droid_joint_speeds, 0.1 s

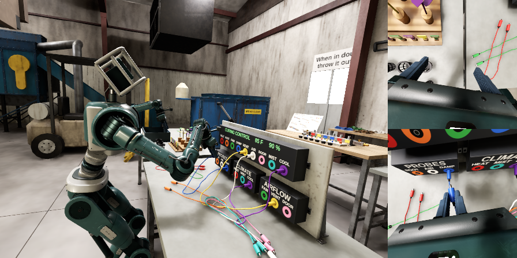R joints 57 24 -45 102 39 -99 40, 563 -119 157, 51 8 -86, 15 -99 -1, 13. L joints -30 89 48 121 92 -85 16, 396 386 223, 36 -9 -93, -25 -97 0, 110. Torso joints 335. Base. Camera 77 -1038 469, 35 92 -16, 94 -35 5

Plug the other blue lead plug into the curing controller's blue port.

[0.38, 0.31, 0.20, 0.00, 0.34, -0.32, 0.11, 1.00, 0.00, 0.00, 0.00, 0.00, 0.00, 0.00, 0.00, 0.00, 0.001, 0.000, 0.000, 0.00]
